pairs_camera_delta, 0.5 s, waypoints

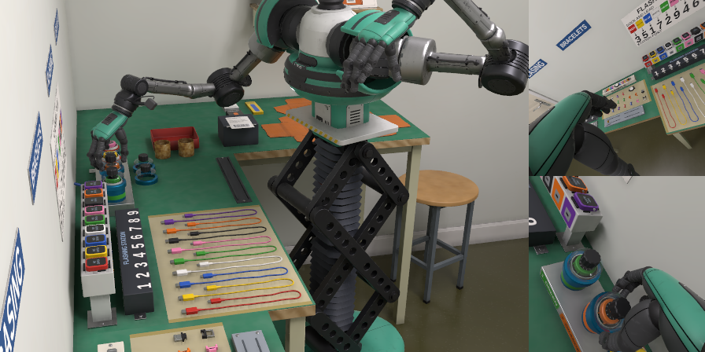R -423 -39 1938, 0 91 41, -72 29 -63, 60, tips 14 9 124, 24 84 125, 6 85 125, -10 40 65, -22 40 56. L 204 -183 1329, 0 92 40, 88 -19 44, 96, tips 15 12 123, 21 -106 124, 4 -106 125, -13 -107 122, -28 -104 102. Base. Camera 1634, 0 -92 -39

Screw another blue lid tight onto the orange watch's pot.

R: position x=-1 y=-1 z=-1 rotation rx=-1.1 ry=-48.0 rz=-20.6 grip=-1 thumb thumb_x=+0 thumb_y=-1 thumb_z=+0 index index_x=+0 index_y=+0 index_z=+0 middle middle_x=+0 middle_y=+0 middle_z=+0 ring ring_x=+0 ring_y=+0 ring_z=+1 little little_x=+0 little_y=+0 little_z=+3 | L: position x=+0 y=+0 z=+0 | base forward=+0 left=+0 turn_left=+0.0
